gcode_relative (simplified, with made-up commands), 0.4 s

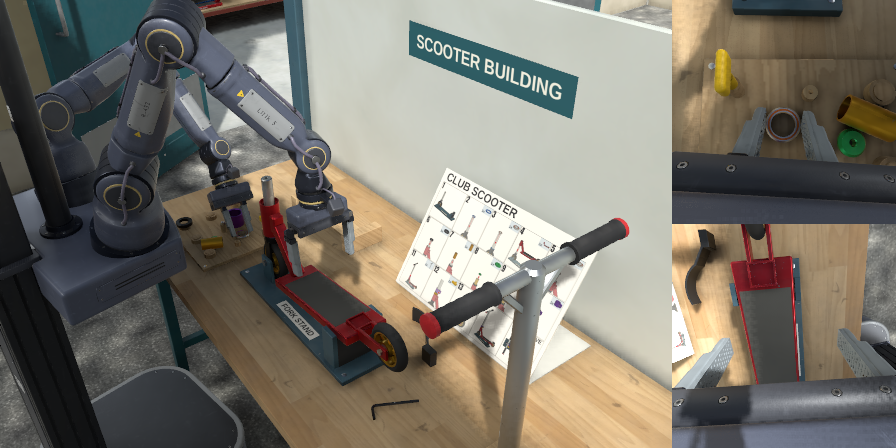R 290 -499 962, -2 -12 -99, -99 17 0, 110. L 412 -10 749, -15 -56 -81, -97 26 0, 37. Base. Camera -387 -1318 1723, 55 63 -54, 73 -68 -5

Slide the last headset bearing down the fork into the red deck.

T1 G91 G1 X0.0 Y0.0 Z0.0 A0.0 B0.0 C0.0 S110.0
T2 G91 G1 X-1.3 Y-6.2 Z30.8 A0.0 B0.0 C0.0 S32.3
